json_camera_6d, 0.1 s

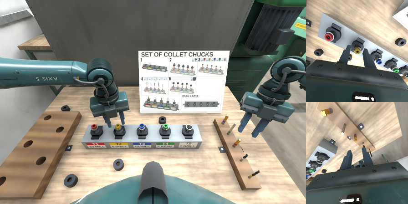R 317 95 430, -12 86 50, 87 33 -36, 30. L -137 75 480, -1 72 69, 96 -20 22, 38. Base. Head 0 44. Camera 507, 0 -72 -69
{"right": {"position": [0.317, 0.095, 0.430], "rotation": [0.471, -0.398, 0.787, 0.874, 0.332, -0.355], "gripper": 0.030}, "left": {"position": [-0.137, 0.075, 0.480], "rotation": [-0.294, -0.665, 0.687, 0.956, -0.200, 0.216], "gripper": 0.038}, "base": [0.000, 0.000, 0.000], "head": [0.000, 0.767]}

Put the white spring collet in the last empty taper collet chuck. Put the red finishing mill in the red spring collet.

{"right": {"position": [0.316, 0.114, 0.448], "rotation": [0.472, -0.398, 0.786, 0.873, 0.337, -0.354], "gripper": 0.030}, "left": {"position": [-0.160, 0.046, 0.502], "rotation": [-0.294, -0.696, 0.655, 0.956, -0.203, 0.213], "gripper": 0.038}, "base": [0.000, 0.000, 0.000], "head": [0.000, 0.767]}
